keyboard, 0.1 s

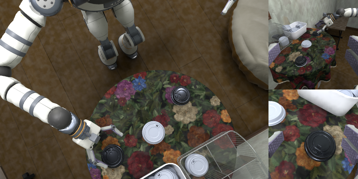R -89 883 -47, 66 60 -44, -48 -11 -87, 110. L 199 650 389, -48 22 -85, -86 4 50, 120. Camera 1663, -1 98 19, 100 1 0

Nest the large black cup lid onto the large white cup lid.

R> a5 f2 s3 e1
